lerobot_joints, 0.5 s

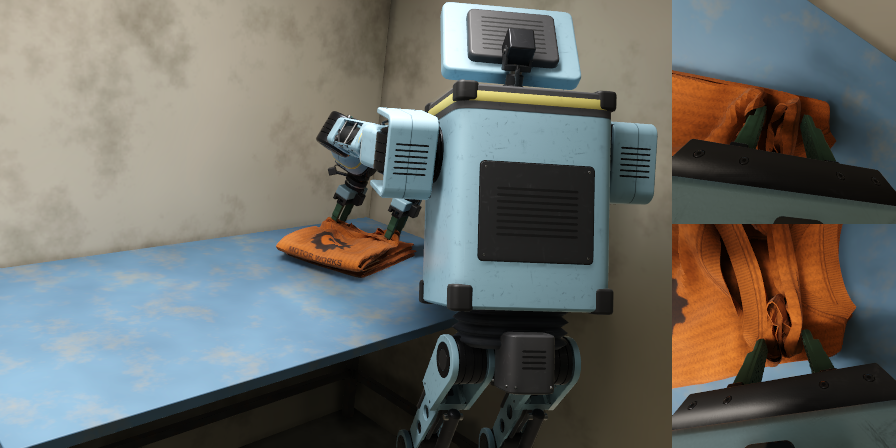R joints 95 -3 -93 64 -105 66 -161, 534 119 877, 15 24 -96, 77 -64 -4, 48. L joints 108 19 -120 54 86 -66 90, 666 267 877, 21 28 -94, 76 -65 -2, 48. Torso joints 466. Base. Camera -1379 599 1437, 95 -15 -27, -13 -99 8
{"right_j1.pos": 94.6, "right_j2.pos": -3.4, "right_j3.pos": -92.6, "right_j4.pos": 63.7, "right_j5.pos": -105.3, "right_j6.pos": 65.9, "right_j7.pos": -160.9, "right_grip.pos": 43, "left_j1.pos": 108.4, "left_j2.pos": 18.7, "left_j3.pos": -119.7, "left_j4.pos": 54.4, "left_j5.pos": 85.5, "left_j6.pos": -65.8, "left_j7.pos": 90.4, "left_grip.pos": 44, "t1.pos": 466.4, "forward.pos": 0.0, "left.pos": 0.0, "turn_left.pos": 0.0}

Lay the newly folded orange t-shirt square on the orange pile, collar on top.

{"right_j1.pos": 97.0, "right_j2.pos": -2.7, "right_j3.pos": -96.7, "right_j4.pos": 66.6, "right_j5.pos": -112.1, "right_j6.pos": 66.3, "right_j7.pos": -156.3, "right_grip.pos": 49, "left_j1.pos": 107.8, "left_j2.pos": 19.8, "left_j3.pos": -118.0, "left_j4.pos": 55.6, "left_j5.pos": 82.0, "left_j6.pos": -58.3, "left_j7.pos": 94.7, "left_grip.pos": 49, "t1.pos": 466.3, "forward.pos": -0.1, "left.pos": 0.0, "turn_left.pos": 0.0}
